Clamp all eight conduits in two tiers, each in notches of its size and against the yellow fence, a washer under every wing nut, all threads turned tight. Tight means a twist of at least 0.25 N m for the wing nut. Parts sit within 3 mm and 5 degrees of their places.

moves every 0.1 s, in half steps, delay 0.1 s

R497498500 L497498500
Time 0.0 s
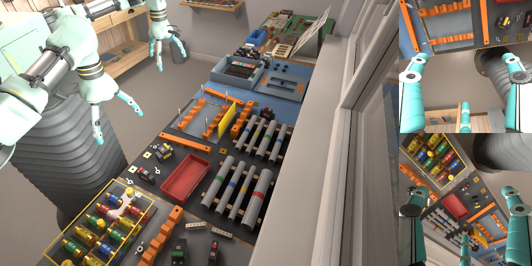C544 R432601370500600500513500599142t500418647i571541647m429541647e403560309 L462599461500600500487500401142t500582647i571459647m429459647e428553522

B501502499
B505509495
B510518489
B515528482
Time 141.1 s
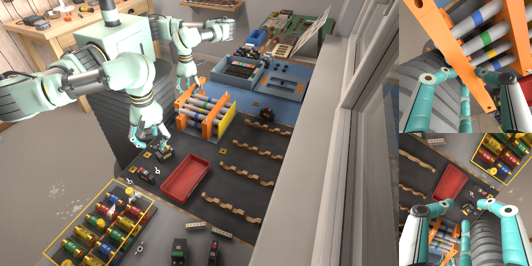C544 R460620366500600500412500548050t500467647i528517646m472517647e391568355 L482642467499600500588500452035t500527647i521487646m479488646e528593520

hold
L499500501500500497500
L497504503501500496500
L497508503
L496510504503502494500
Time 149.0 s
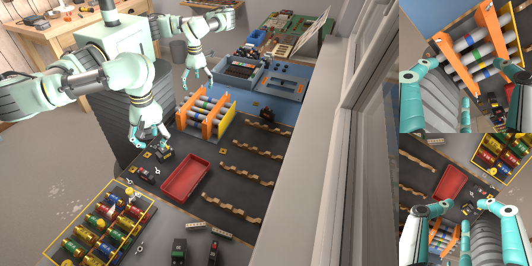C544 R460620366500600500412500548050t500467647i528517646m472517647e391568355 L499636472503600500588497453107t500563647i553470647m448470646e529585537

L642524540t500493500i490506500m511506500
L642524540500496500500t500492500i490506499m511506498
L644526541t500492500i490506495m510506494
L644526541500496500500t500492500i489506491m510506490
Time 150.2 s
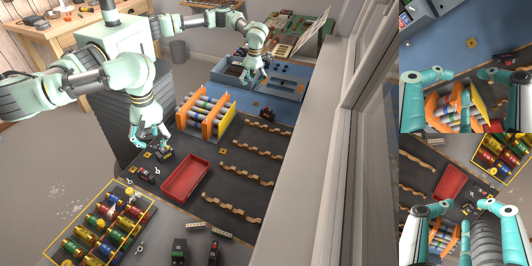C544 R460620366500600500412500548050t500467647i528517646m472517647e391568355 L565650490500600500591500458039t500529637i523486631m477487631e528590549

L544620515t500502496m495497502
L520626508499498499500t500500498i502499501
L507606504t500500499
L499570501
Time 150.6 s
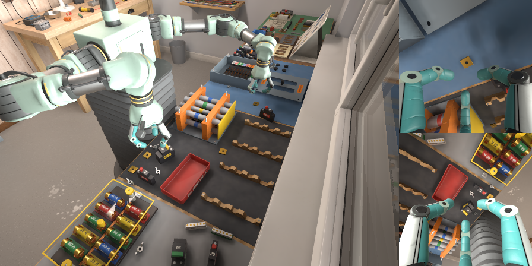C544 R460620366500600500412500548050t500467647i528517646m472517647e390568355 L573668492500600500591500459046t500532633i527485632m473485632e529601546

L497536500
hold
hold
hold
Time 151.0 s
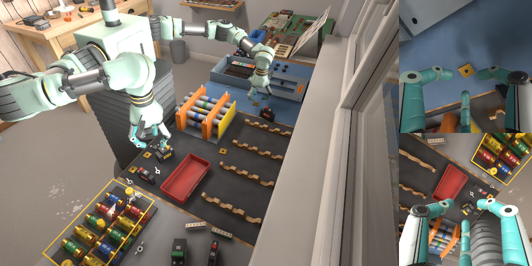C544 R460620366500600500412500548050t500467647i528517646m472517647e390568355 L573675492500600500592500460046t500531632i527485632m473484633e528604546

L499498501
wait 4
L497496500
hold
hold
L494520500
L494544500
L494560500
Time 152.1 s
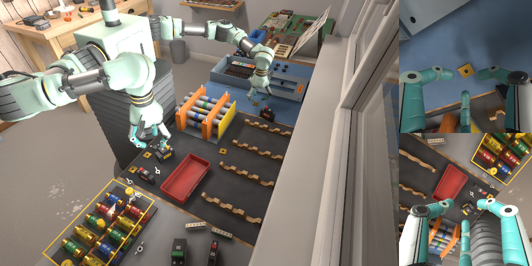C544 R460620366500600500412500548050t500467647i528517646m472517647e391568355 L573677492500600500591500460046t500531632i527485632m473484633e528605546

L496556501
L497538500
hold
L497506500
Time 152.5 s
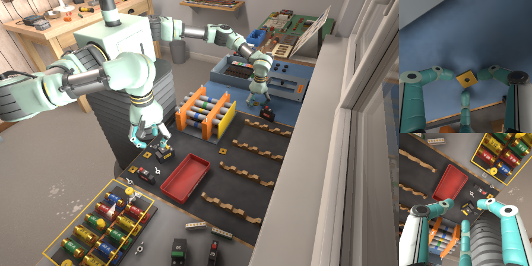C544 R460620366500600500412500548050t500467647i528517646m472517647e391568355 L572685491500600500591500460046t500531632i527485632m473484632e528609544

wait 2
R499498501
Lt500497500i497502500m503502500
Lt500489500i490506500m510506500
hold
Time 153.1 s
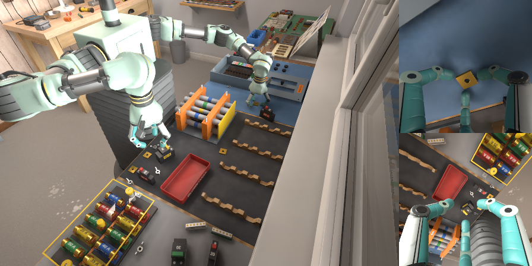C544 R460620366500600500412500548050t500467647i528517646m472517647e391568355 L572685491500600500591500460043t500530632i526485632m475485632e528609544

Lt500488500i490505500m510506500
Lt500500499i497501498m503502498
Lt500494495i488507492m511507492
Lt500488490i481511484m519511484
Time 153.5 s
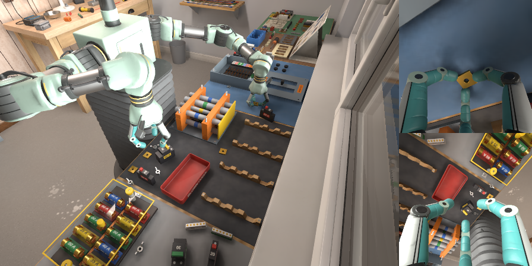C544 R460620366500600500412500548050t500467647i528517646m472517647e391568355 L572685491500600500591500460032t500524633i521488633m480488633e528609544

Lt500486490i479512483m521511483
Lt500486491i479511484m521511484
hold
L497496503
L497478503
L497454503
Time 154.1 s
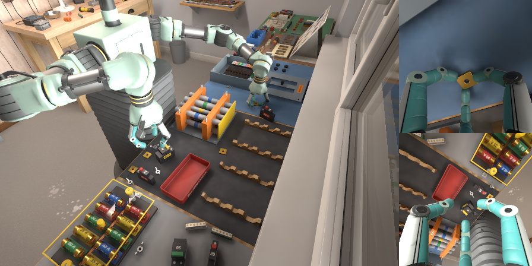C544 R460620366500600500412500548050t500467647i528517646m472517647e390568355 L572685491500600500591500460031t500523632i521489632m480489632e528609544

L499414501
L494382500
L476368493500502500500
L449370487
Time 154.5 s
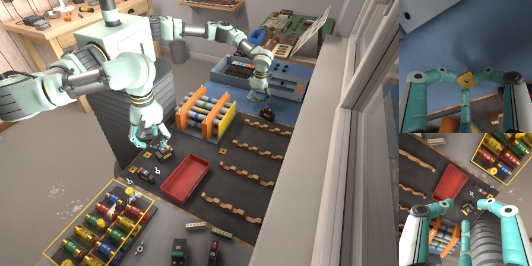C544 R460620366500600500412500548050t500467647i528517646m472517647e390568355 L572673491500600500591500460031t500523632i521489632m480489632e528601547

Re508500500 L416392475501504501500e500450520
L392416468501504501500
L373436461500506500500
L366446460500506500500
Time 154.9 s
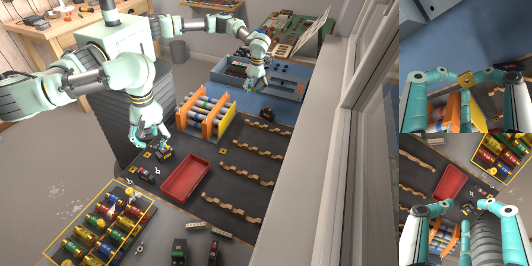C544 R460620366500600500412500548050t500467647i528517646m472517647e390568355 L560657487500600500591500458031t500523632i521489632m480489632e528594551

L362450459500506500500
L363454460499506501500
L379468464
L402484472500504503500
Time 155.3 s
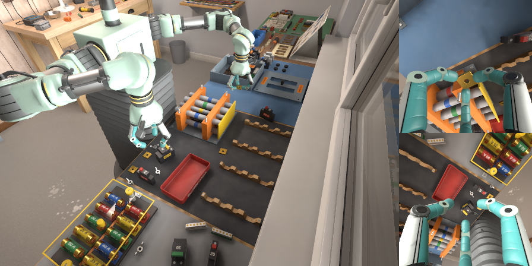C544 R460620366500600500412500548050t500467647i528517646m472517647e390568355 L540649481501600500589499455031t500523632i521489632m480489632e528591550

L435496481
L460500489
Li478511484m522510484
L492500500
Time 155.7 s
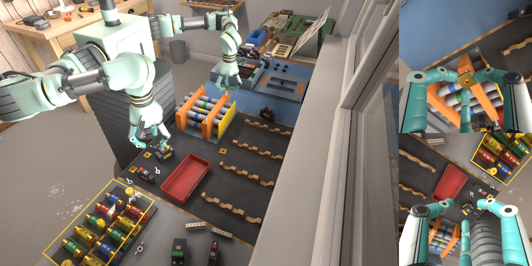C544 R460620366500600500412500548050t500467647i528517646m472517647e391568355 L529649477500600500589500454031t500523632i521489632m480489632e529591548

hold
hold
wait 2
L499502501
L500506503500500497500
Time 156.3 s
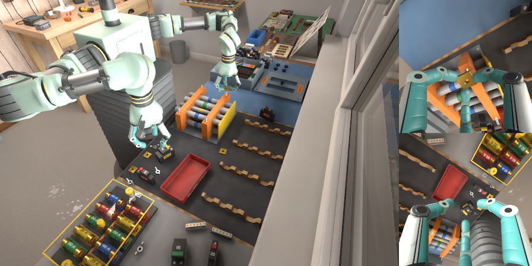C544 R460620366500600500412500548050t500467647i528517646m472517647e391568355 L529649477500600500589500454031t500523632i521488633m480488632e529592548

L500510503
L500512503
L500512503t500487493i477511483
L499512501
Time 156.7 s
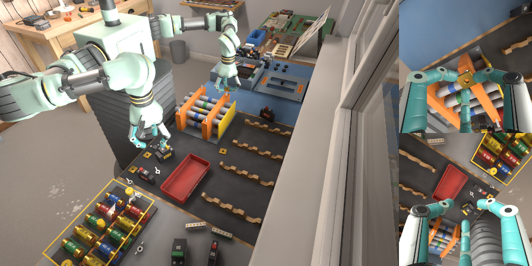C544 R460620366500600500412500548050t500467647i528517646m472517647e390568355 L529651477501600500589499454031t500523632i521488633m480488632e529593548

L499512501
L499512501
L499512501
L499512501
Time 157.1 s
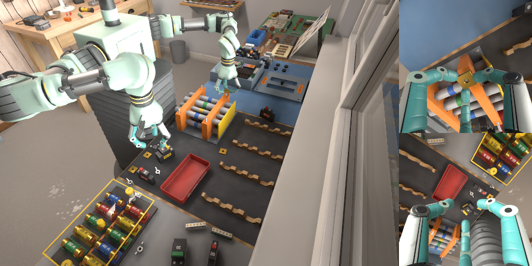C544 R460620366500600500412500548050t500467647i528517646m472517647e390568355 L529653477501600500589499454031t500523632i521489633m480488632e529594548

L499512501
L499512501
L499512501
L497512503
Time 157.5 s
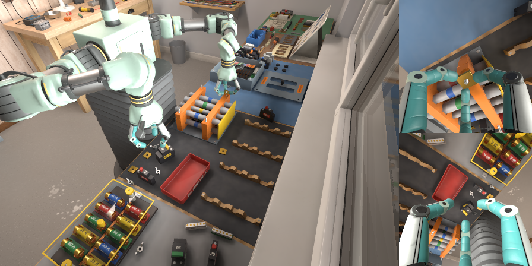C544 R460620366500600500412500548050t500467647i528517646m472517647e390568355 L529655477501600500589499454031t500523632i521489633m480488632e529595548

hold
hold
hold
hold
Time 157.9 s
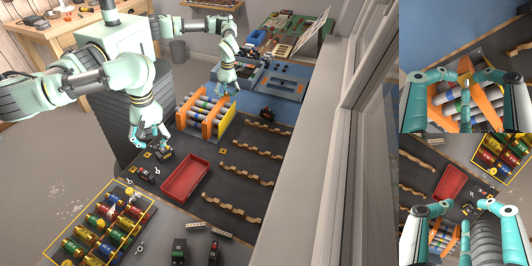C544 R460620366500600500412500548050t500467647i528517646m472517647e391568355 L529657477501600500589499454031t500523632i521489633m480488632e529596548

Ri501500501m499500500
Rt500493502i507503503m493503502
Rt500477504i520511504m480511504
Rt500462502i533519502m467519502
Rt500463498i535520498m465520498 Li477510482m522509484
Rt500476497i525514496m475515496
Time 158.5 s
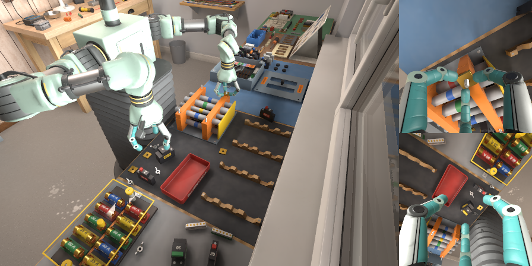C544 R460620366500600500412500548106t500438651i553531651m448530651e391568355 L529657477501600500589499454031t500523632i521488633m480488632e529596548

Rt500485496
hold
hold
Rt500499500
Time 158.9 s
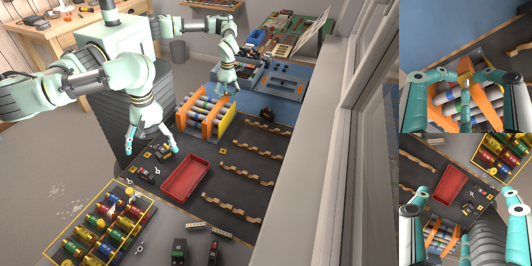C544 R460620366500600500412500548142t500417647i571541647m429541647e391568355 L529657477501600500589499454031t500523632i521488633m480488632e529596548

R496500504500504500500t500507500i497498499m503498499 Lt500490495i481508487m518507488
R479518513500524500500t500514500i490494499m510494499 L499498501t500497499i493503497m507503497
R458540526500546500500t500512500i490495500 L500500500501500499500t500501500i501500500m499500500
R436564538500564500500t500510500i490495500m510494500 Lt500502500i502499500m498499500
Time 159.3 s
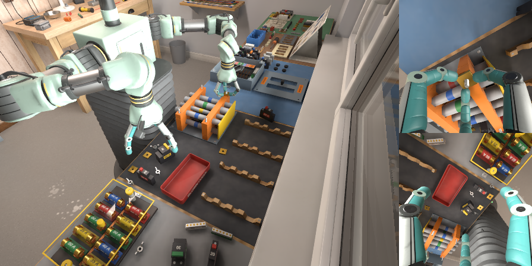C544 R459621367500600500415500553131t500427647i564537647m436537647e389570354 L529657477501600500589499454031t500523632i521488633m480488633e529596548

R422578544500570500500t500506500i490494500m510494500 L500492503t500504500i503498500m497498500
R416582547500576500500t500505500i490494500m511494500 L502458513t500505500i504497500m496497500
R416582547500578500500t500505500i490494500m510494500 L508420530500502500500
R422578547500582500500t500506500i490494500m510494500 L517396558t500502500i501499500
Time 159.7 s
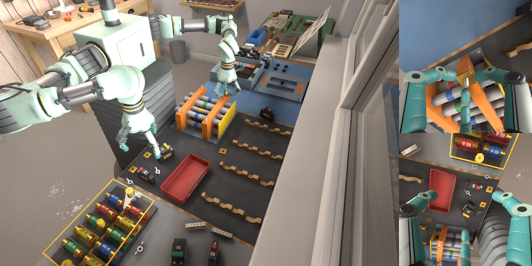C544 R448633373500600500440500580107t500435647i552530647m448530647e379579352 L529654478501600501589499454039t500527632i525486633m477486632e529593548

R426574545500582500500t500507500i490494500m511494500 L526394583
R429572542500584500500t500508500i490494500m510494499 L532402603
R433572538500584500500t500509500i490494496m510494495e451534505 L537408611499502501500
R441576527501584501500t500509500i490494492m510494491e456534505 L537412614
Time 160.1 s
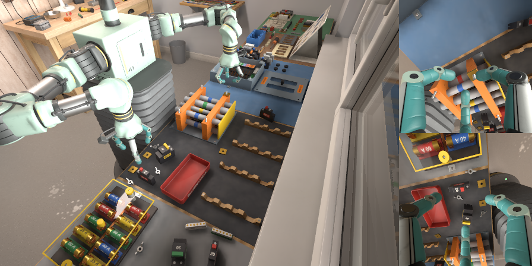C544 R436645379500600500479500598083t500444647i541523647m460523646e370587352 L533639489501600500588499453042t500529632i525486633m475485632e525584561

R451580514501584501500t500509500i489494488m511494488 L539412615
R456588514501584501500t500510496i492495489m504498494 L539412615
R461596518500580500500t500512491i497498494m503498494 L536416610
R467604526500568500500t500512489i498499497m502499497 L526438580501502501500
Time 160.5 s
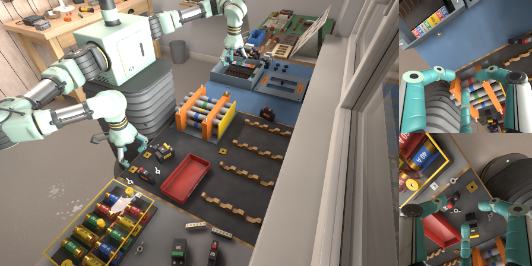C544 R429658382500600500523500597057t500456645i528516634m471517635e364592353 L539626507501600500588499452042t500529632i525486633m475485632e519577576

R472604529500552500500t500511492i498499499m502499499 L512464548
R481580523500534500500t500511498i490494495m509495495
R488550516t500499500i499500500m501500500 L500494506500500500500
Rt500499497i502501501
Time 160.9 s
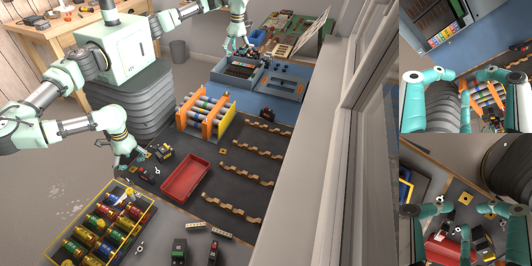C544 R424673386500600500549500587040t500471636i523513631m476514631e365597353 L542620515500600500587500451042t500529632i525486633m475485632e517575579

R496506504t500500498i499500500m502499500
Rt500501498i503502501m498501501
Rt500501498 L499498501
hold
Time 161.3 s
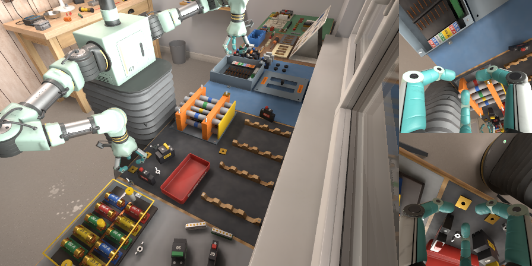C544 R424675386500600500550500586042t500469634i525514632m476514632e365597353 L542619515500600500588500452042t500529632i525486633m475485632e517575579

hold
Rm499500500
hold
R500510500e504512499
R500534497500496500500
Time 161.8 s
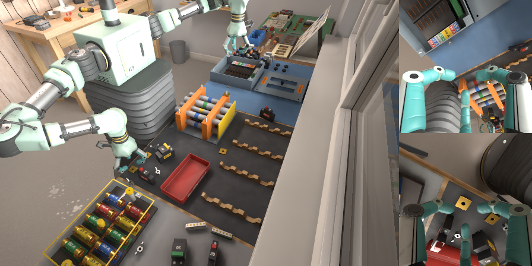C544 R424675386500600500550500586046t500470632i527516633m473515633e365598353 L542620515500600500588500452042t500529632i525486633m475485632e517575579

R500554497
R499560499
R499548499499498499500
hold
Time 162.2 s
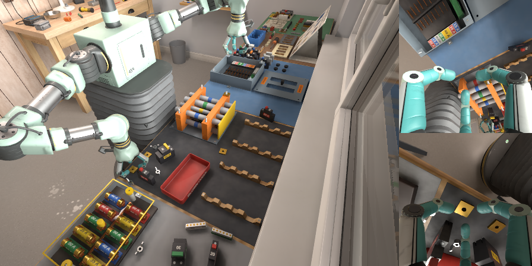C544 R424683386500600500549500587046t500470632i527516633m473515633e366601353 L542620515500600500588500452042t500529632i525486633m475485632e517576579

R499512501
hold
hold
hold
Rt500502500i496498500m504499500
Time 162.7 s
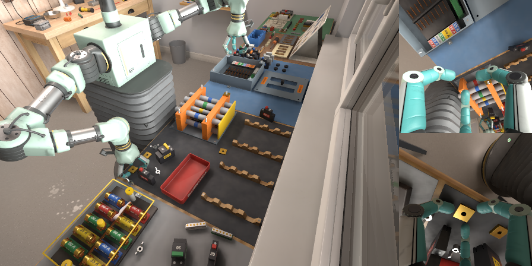C544 R424685386500600500548500587045t500470632i527515632m473515632e367602353 L542620515500600500588500452042t500529632i525486633m475485632e517576579

Rt500510500i490494500m510495500
Rm510495500
R497500500t500511500i490495500m510494500
Rt500500499i497499498m503498498
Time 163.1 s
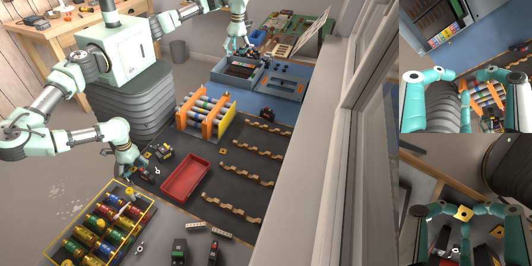C544 R424685386500600500548500588031t500477633i521512633m480512633e367602353 L542620515500600500588500452042t500529632i525486633m475485632e517576579

Rt500506495i488494492m511494492
Rt500512490i481489484m519489484
Rt500514491i479489484m521489484
hold
hold
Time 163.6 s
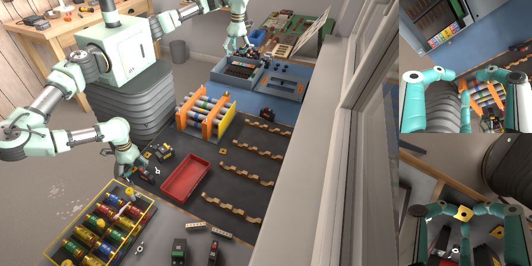C544 R424685386500600500548500588031t500477632i521511632m479511632e367602353 L542620515500600500588500452042t500529632i525486633m475485632e517576579

R499496499
R501480493
R507458487
R514420477500496500500
R522390474500490500500
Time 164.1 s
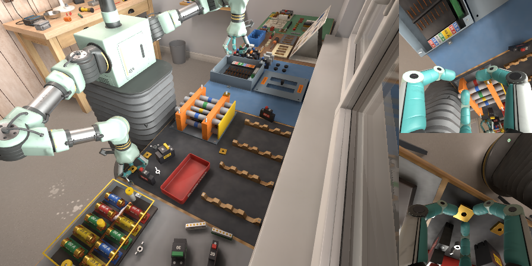C544 R425680384500600500548500588031t500477632i521511632m479511632e366600353 L542620515500600500588500452042t500529632i525486633m475485632e517576579

R535378484500476500500
R550384506500462500500
R571404538500448500500e595458486
R588426568500436500500
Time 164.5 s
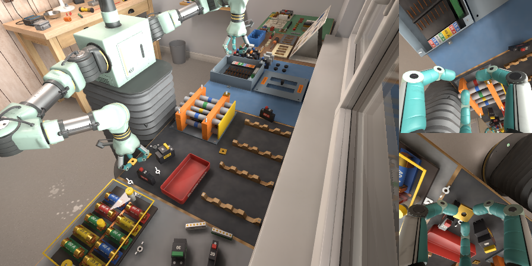C544 R432663383500600500534500594031t500477632i521511632m479511632e370595352 L542619515500600500588499452042t500529632i525486633m475485632e517576579

R598444594500428500500
R600458613500424500500
R594466627500422500500
R584470634500420500500e690466533
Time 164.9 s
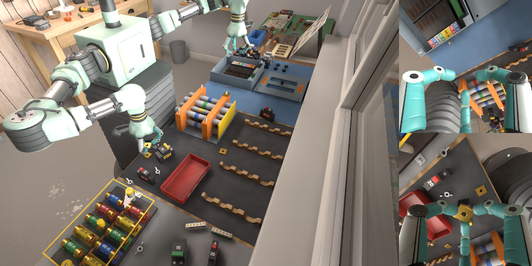C544 R447656399500600500495500600031t500477632i521511632m479511632e396589352 L542620515500600500588500452042t500529632i525486633m475485632e517576579

R570470640500420500500
R559470640501418499500
R546470636501418499500
R539472632503418500500
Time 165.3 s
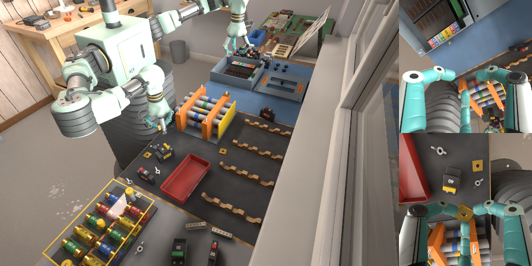C544 R458651420500600500454500589031t500477632i521511632m479511632e423584360 L542620515500600500588500452042t500529632i525486633m475485632e517576579

R549472625503418500500
R560474616503420500500
R564486598501430499500
R557498580500444500500
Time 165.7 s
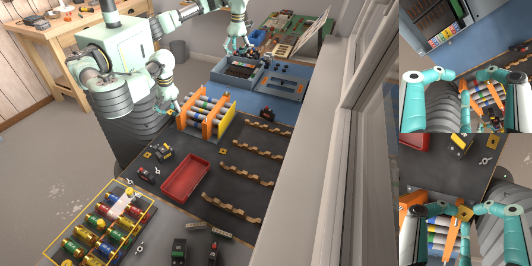C544 R466648438500600500421500562031t500477632i521511632m479511632e443580373 L542620515500600500588500452042t500529632i525486633m475485632e517576579

R538504553500462500500m522490484
R520504528
R506502511501490499500
hold
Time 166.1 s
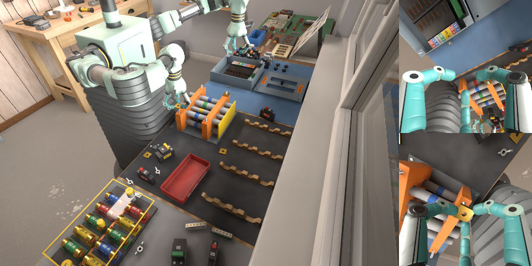C544 R471649445500600500412500548031t500477632i521511632m480511632e450579379 L542620515500600500588500452042t500529632i525486633m475485632e517576579

hold
hold
hold
hold
hold
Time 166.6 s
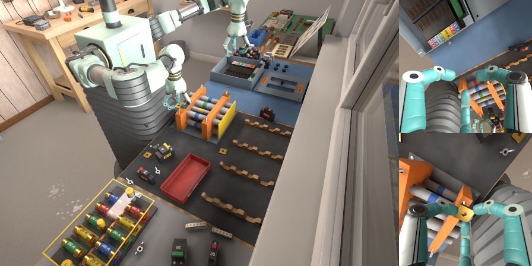C544 R471649445500600500412500547031t500477632i521511632m480511632e450579379 L542620515500600500588500452042t500529632i525486633m475485632e517576579

hold
R497498497
Rt500513492i478489483
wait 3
R496502499
R496506499
R496510499499500499500
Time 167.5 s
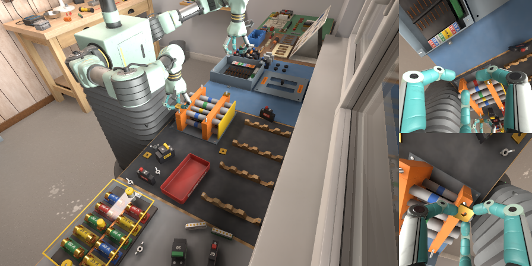C544 R471649445500600500412500547031t500477632i521511632m480511632e449580379 L542620515500600500588500452042t500529632i525486633m475485632e517576579

R497512500
R497512500499498499500
R497512500
R497512500
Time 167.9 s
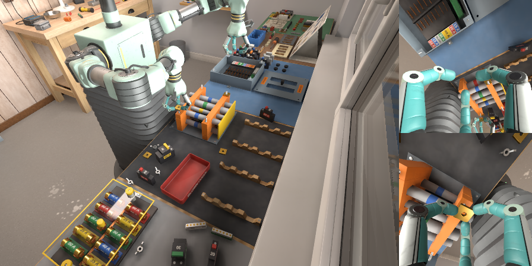C544 R471651445500600500412501547031t500477632i521511632m480511632e450581379 L542620515500600500588500452042t500529632i525486633m475485632e517576579

R497512500
R497514500
R497514500
R497514500
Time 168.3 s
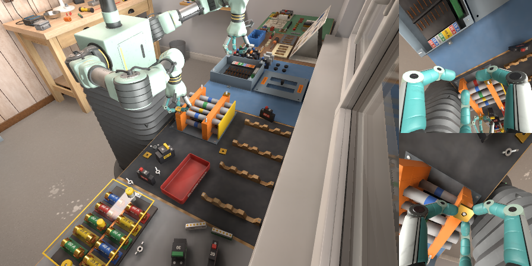C544 R471654445500600500412501547031t500477632i521511632m480511632e450583379 L542620515500600500588500452042t500529632i525486633m475485632e517576579

R497512500
R499512499
R499512499
hold
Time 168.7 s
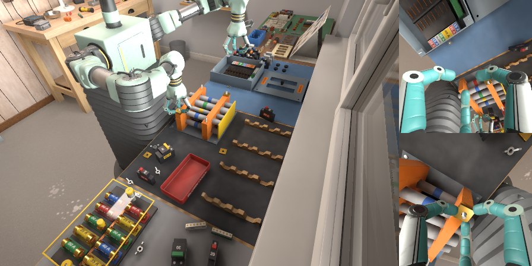C544 R471656445500600500412500547031t500477632i521511632m480511632e451584379 L542620515500600500588500452042t500529632i525486633m475485632e517576579

hold
hold
Rt500513493i477490483m522491484
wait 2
R497498500501500501500t500506497i487494493m512495493
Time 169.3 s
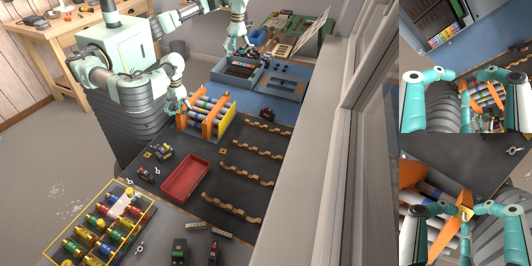C544 R471657445500600500412501547031t500477632i521512632m480512632e451585379 L542620515500600500588500452042t500529632i525486633m475485632e517576579

R499500501500500503500t500499500i500499500m500499500
Rt500498500i501501500m499501500
R499492501t500499500i500500499m499500500
R499458499500496500500t500498500i501501500m499501500
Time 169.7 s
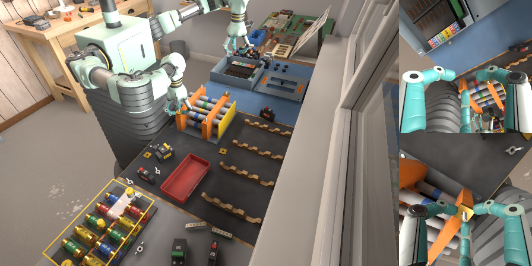C544 R471657445499600500412499547033t500475632i522512633m479512632e451585380 L542620515500600500588500452042t500529632i525486633m475485632e517576579

R504424493500490500500t500497500i502501500m498502500
R531422471500470500500t500494500i505503500m495503500
R561442448500450500500i505503500m495503500
R589470425501434501500
